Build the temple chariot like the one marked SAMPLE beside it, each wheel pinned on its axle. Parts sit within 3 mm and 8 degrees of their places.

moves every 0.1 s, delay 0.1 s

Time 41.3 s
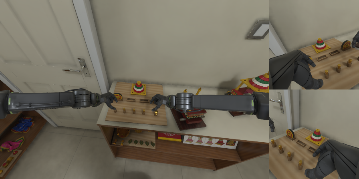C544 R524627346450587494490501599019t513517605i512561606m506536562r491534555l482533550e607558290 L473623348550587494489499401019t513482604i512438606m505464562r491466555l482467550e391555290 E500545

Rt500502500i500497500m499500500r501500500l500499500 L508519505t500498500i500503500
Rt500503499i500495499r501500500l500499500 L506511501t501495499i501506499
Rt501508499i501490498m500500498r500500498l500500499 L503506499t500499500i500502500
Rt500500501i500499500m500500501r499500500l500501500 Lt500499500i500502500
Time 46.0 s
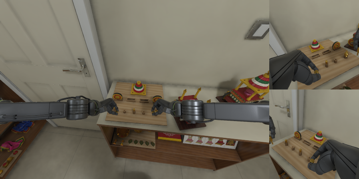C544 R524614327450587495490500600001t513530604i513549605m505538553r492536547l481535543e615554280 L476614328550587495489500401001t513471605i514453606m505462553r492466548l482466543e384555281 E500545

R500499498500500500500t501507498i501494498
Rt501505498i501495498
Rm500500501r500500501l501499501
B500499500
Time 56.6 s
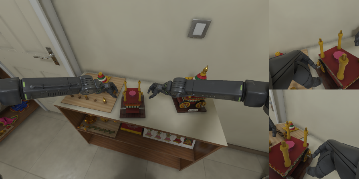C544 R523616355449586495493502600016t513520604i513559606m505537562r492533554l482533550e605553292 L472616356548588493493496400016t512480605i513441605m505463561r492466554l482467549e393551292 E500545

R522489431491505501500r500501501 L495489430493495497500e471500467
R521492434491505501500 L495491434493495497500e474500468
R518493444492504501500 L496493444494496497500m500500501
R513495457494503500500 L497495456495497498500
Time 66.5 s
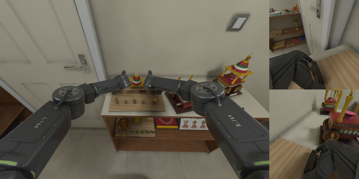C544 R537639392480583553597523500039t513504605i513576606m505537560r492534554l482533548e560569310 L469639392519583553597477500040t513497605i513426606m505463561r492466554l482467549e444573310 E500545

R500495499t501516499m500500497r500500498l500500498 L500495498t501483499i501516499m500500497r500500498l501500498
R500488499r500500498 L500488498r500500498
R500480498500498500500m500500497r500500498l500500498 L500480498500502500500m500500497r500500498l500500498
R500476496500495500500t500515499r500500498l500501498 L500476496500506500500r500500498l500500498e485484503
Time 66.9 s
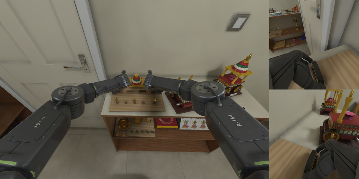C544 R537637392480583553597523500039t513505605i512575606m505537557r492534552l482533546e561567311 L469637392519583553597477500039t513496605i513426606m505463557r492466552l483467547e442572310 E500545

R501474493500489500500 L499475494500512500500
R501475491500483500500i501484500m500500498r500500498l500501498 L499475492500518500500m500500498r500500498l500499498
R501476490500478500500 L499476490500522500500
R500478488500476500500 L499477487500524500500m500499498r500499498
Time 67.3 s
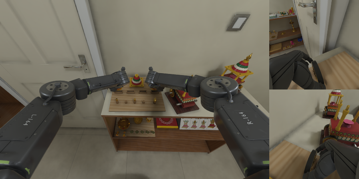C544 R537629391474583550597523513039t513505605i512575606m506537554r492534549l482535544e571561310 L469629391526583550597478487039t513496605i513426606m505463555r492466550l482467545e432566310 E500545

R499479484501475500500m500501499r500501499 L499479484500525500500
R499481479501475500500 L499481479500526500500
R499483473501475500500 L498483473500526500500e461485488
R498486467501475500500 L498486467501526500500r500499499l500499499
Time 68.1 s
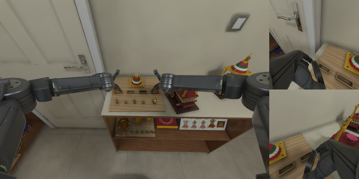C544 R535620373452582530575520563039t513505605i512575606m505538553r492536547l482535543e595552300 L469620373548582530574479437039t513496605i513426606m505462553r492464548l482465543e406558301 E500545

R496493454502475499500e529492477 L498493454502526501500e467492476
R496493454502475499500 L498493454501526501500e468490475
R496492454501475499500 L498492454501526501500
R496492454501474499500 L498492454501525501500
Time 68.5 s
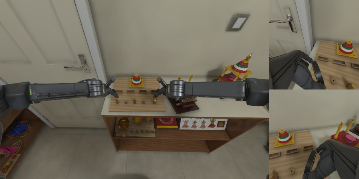C544 R534617358446583518555518582039t513505605i512575606m505538553r492536547l482535543e605549292 L469617359554583517554482418039t513496605i513426606m505462553r492464548l482465543e395555293 E500545

R496493453501474499500 L498493454501525501500
R496493454501474499500 L498493455501525501500
R496493454501475499500 L499493455501526500500
R495493454501475499500 L499493455501526500500e479492474
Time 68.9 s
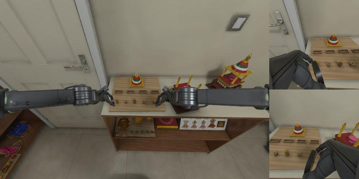C544 R532615343445583503529516594039t513505605i512575606m506538553r492536547l482535543e612547284 L468614344555583503529484406039t513496605i513426606m505462553r492464548l482465543e386553284 E500545

R495494458501477499500e516501478 L499493458502524500500e483491477
R496494465501481500500e513503481 L499494465501520501500
R498496475501486500500e508502487 L499496475501514501500
hold
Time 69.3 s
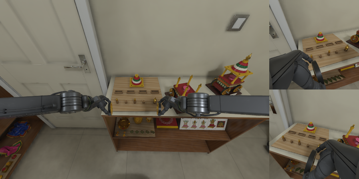C544 R531613330446584491506514599039t513505605i512575606m505538553r492536547l482535543e617548278 L468612331554584490504486401039t513496605i513426606m505462553r492464548l482465543e381551277 E500545

L500499493
hold
hold
hold
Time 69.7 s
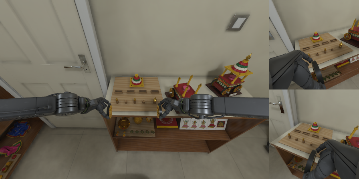C544 R531612328447584489501514599039t513505605i512575606m505538553r492536547l482535543e617547277 L468612328553584488500486401039t513496605i513426606m505462553r492464548l482465543e381550276 E500545

B500498501
B500492502
B500484505
B501475508
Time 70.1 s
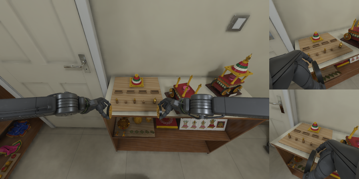C544 R531612328447584489501514599039t513505605i512575606m506538553r492536547l482535543e619547277 L468612328553584488500486401039t513496605i513426606m505462553r492464548l482465543e382550276 E500545

B501467510
R503500499 B501459512
B501452514
B501446517
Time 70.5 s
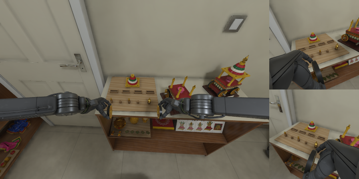C544 R531612328447584489501514599039t513505605i512575606m505538553r492536547l482535543e618547277 L468612328553584488500486401039t513496605i513426606m505462553r492464548l482465543e381550276 E500545

B502442518
B502438519
B502434520
B502432521
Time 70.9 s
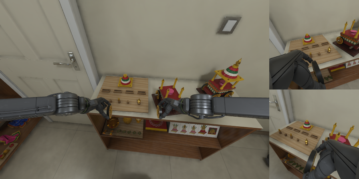C544 R531612328447584489501514599039t513505605i512575606m506538553r492536547l482535543e618547277 L468612328553584488500486401039t513496605i513426606m505462553r492464548l482465543e381550276 E500545

B502432521
B502432521
B502433521
B502435520
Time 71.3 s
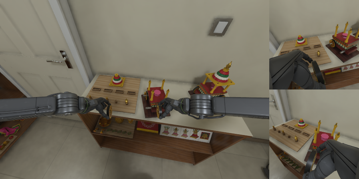C544 R531612328447584489501514599039t513505605i512575606m505538553r492536547l482535543e617547277 L468612328553584488500486401039t513496605i513426606m505462553r492464548l482465543e380550276 E500545

B502439518
B502444517
B501449516
B501455514
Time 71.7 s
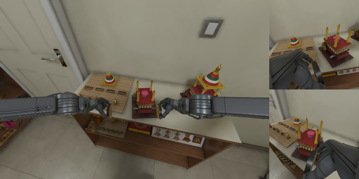C544 R530613328446584489501514599039t513505605i512575606m505538553r492536547l482535543e617547277 L468612328553584488500486401039t513496605i513426606m505462553r492464548l482465543e380550276 E500545

B501462511
B501470509
B500479507
B500487504
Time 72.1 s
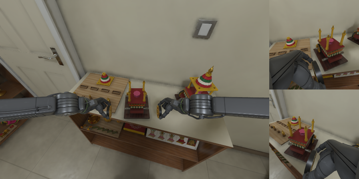C544 R530613328446584489501514599039t513505605i512575606m505538553r492536547l482535543e616547277 L467612328553584488500486401039t513496605i513426606m505462553r492464548l482465543e379550276 E500545

hold
hold
hold
hold
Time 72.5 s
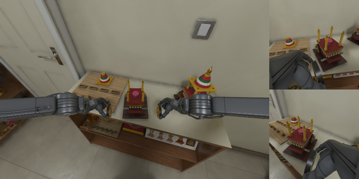C544 R531612328447584489501514599039t513505605i512575606m505538553r492536547l482535543e618547277 L468612328553584488500486401039t513496605i513426606m505462553r492464548l482465543e381550276 E500545

hold
R501501500 L502500500
R499506505 L503506505
R497514511 L506513512
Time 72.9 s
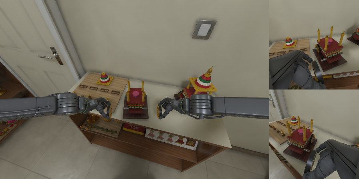C544 R530613328447584489501514599039t513505605i512575606m505538553r492536547l482535543e617548278 L468613329553584488500486401039t513496605i513426606m505462553r492464548l482465543e381550277 E500545

R495524521 L510524522500500501500
R493533528 L514533529
R492539534 L517539535
R491542536500501500500 L519541537500500501500
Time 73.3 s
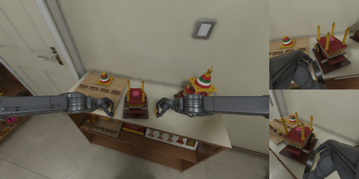C544 R529623337447584488501514599039t513505605i512575606m505538553r492536547l482535543e612552285 L472622337552584487499486401039t513496605i513426606m505462553r492464548l482465543e387554285 E500545

R491539534 L518539535e533519533
R490534529 L516534530e531517528
R491526522 L513527523e524514520
R492519516 L510519516e520512515
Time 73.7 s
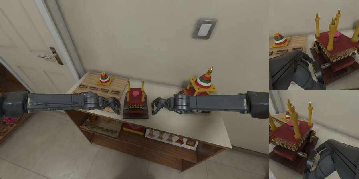C544 R526634347447584488501515599039t513505605i512575606m505538553r492536547l482535543e604558292 L477634347552585487499485401039t513496605i513426606m505462553r492464548l482465543e397560294 E500545

R495511509 L506512509
hold
hold
Lt502484499i500516499r499499499l500499500
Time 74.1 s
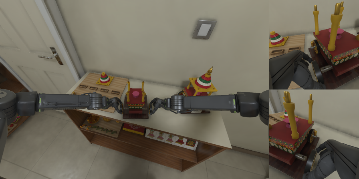C544 R524638349446584489502514599039t513505605i512575606m505538553r492536547l482535543e602560294 L479637350552585487499486401039t513496605i513426606m505462553r492464548l482465543e400562296 E500545

hold
hold
hold
hold
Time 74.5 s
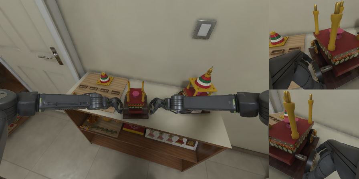C544 R524638349447584489502514599039t513505605i512575606m505538553r492536547l482535543e602560294 L479637350552585488500486401040t514496605i512426606m505462553r491464547l482465543e400562296 E500545

L499499500
hold
Lt500483499
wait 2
R497500500 L502500498501502500500t499483499i502516499
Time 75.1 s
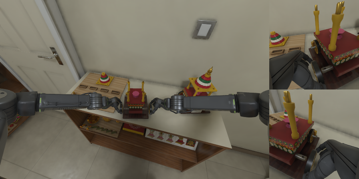C544 R524638349447584489502514599039t513505605i512575606m505538553r492536547l482535543e602560294 L479637351552585488500486401039t514496605i512426606m505462553r491464547l482465543e400562296 E500545

R494500500 L504500498501504500500
R492500500500499500500 L506501498
R492499499t499515500 L506500499
R492499499 L508499499
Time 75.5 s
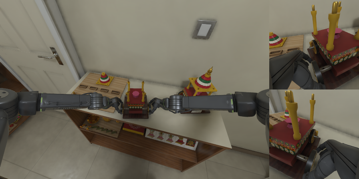C544 R522638350447584489501514599039t512505605i512575606m505538553r492536547l482535543e600561295 L480638350551585486496486401039t512496605i513426606m505462553r491464547l482465543e401562297 E500545

R491499499 L510499498
R488499499 L512499498
R486499499 L514500498
R485499499 L515499499
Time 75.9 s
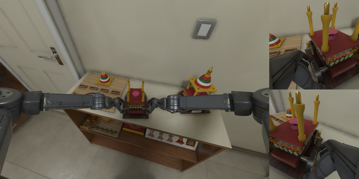C544 R519638350447584488501514599039t511505605i512575606m505538553r492536547l482535543e598562297 L484638350551585486496486401039t512496605i513426606m505462553r491464547l482465543e403563298 E500545

R485499499t502515500 L515499499
R488499499e490501507 L512499499
R491500499e492499506 L509500499
hold
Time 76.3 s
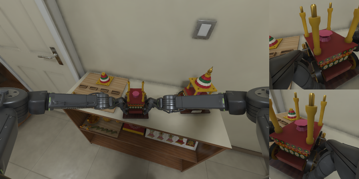C544 R515638350447584488501514599039t512505605i512575606m506538553r492536547l482535543e596562299 L488637350551585486496486401039t512496605i513426606m505462553r491464547l482465543e405564300 E500545

hold
R499499499
hold
hold
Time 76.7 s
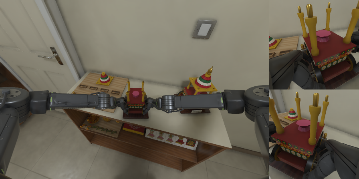C544 R514637350447584488501514599039t512505605i512575606m506538553r492536547l482535543e595562299 L489637350551585486496486401039t512496605i513426606m505462553r491464547l482465543e406564300 E500545

Lt502484500
Rt501512500i501488500 Lt501488500i500512500
Rt500504500i500496500 L500499498501500500500t500496500i500504500
R500499499499500500500t500499500i500501500 Lt499500500i500499500
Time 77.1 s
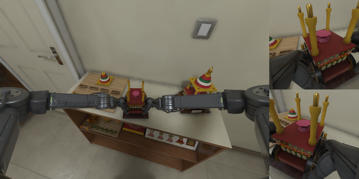C544 R514637350447584488501514599040t512504605i512576606m505538553r492536547l482535543e595562299 L489637350551585487496487401040t512496605i512426606m505462553r491464547l482465543e405565300 E500545

R500499499498500500500t500499500i500501500 L500499498502500500500t500501500i501499500
R500499499498500500500t500498500i500501500 L500499499502500500500t500502500i500499500
R500500499498500500500t500498500i500502500 L500499499503500500500t500502500i500498500
R501499499498500500500t500498500 L499499499t500505500i500494500m500500501r500501501l500501501
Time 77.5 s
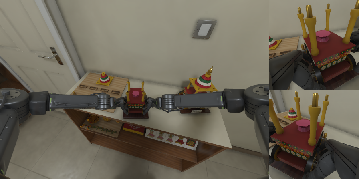C544 R514637350447584487501516599044t512502605i512578606m506538553r492536547l482535543e595561300 L489637350551585488496489401044t512499605i513423605m505462553r491464547l482465543e405566300 E500545

R507494499500500500500t500497500i500502500m500499502r500500501l500500501 L494495498501500500500t500506500i500494500m500501505r500500503l500500502
R514486498502500500500t500496500i500503500m500500505r500498503l501499504 L488489499499500500500i500496500m500500505r500501504l500501503e494484499
R521474498t500496500m500500505r500499505l500499503 L483482499497500500500m500500505r501503504l501502505e491476498
R524464495503500500500t501497500i501502500m500500505r500499503l501498503 L480474499m500500504r500502504
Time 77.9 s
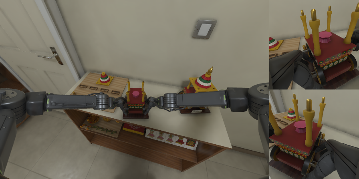C544 R518634350447584487501515599050t512497605i512582606m506537557r492534550l482534545e598558298 L486635350551585488496489401053t512505605i513417605m505463558r491466551l482466546e403562299 E500545

R521457482505498500500m500499504l500499504 L479466493499501500500m500501504r500501504l500500502
R516456467507495499500m500499503r500500502 L480460486501501501500l500500501
R509462453509493498500t500499499m500500502 L483461470504503501500l500500501
R503469447509492498500 L487466458507504501500e469488471
